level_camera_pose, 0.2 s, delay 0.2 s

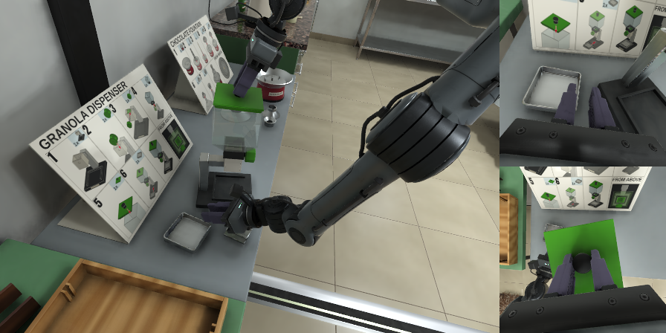R 11 305 626, -38 93 -4, -1 3 100, 29. L -41 604 484, -81 48 34, 39 0 92, 24. Base. Camera 667, 7 66 75, 99 -11 0
R503576406462593496499503600029 L490651371419548534539500592024 B500500500

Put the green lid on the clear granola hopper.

R503577406465594499499501600019
